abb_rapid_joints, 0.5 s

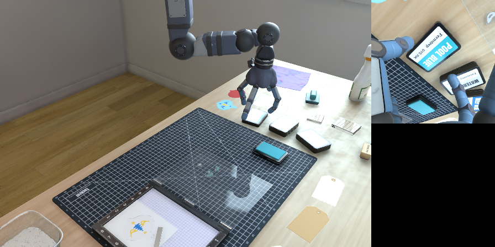R joints -29 -3 112 0 -109 22, 243 137 55, 0 0 -100, 99 13 0, 79, tips 0 -48 146, 115 0 129, 0 47 146, -114 0 129. Torso joints 684. Base. Camera 674 -780 634, -53 64 -56, 77 64 1
MoveAbsJ [-29.4,-3.0,112.3,0.3,-109.4,21.8], vmax, fine, tool0;
g_MoveTo 79.0;
Set_thumb [0.0,-47.7,146.2];
Set_index [114.7,0.0,129.0];
Set_middle [0.2,47.3,146.5];
Set_ring [-114.0,0.0,129.4];
Set_torso [684.0];
Set_base [0.0,0.0,0.0];

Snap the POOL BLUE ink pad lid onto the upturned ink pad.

MoveAbsJ [-29.2,-3.9,105.3,0.6,-101.6,21.5], vmax, fine, tool0;
g_MoveTo 79.4;
Set_thumb [0.0,-47.9,145.9];
Set_index [115.1,0.0,128.5];
Set_middle [0.2,47.3,146.4];
Set_ring [-113.7,0.0,129.5];
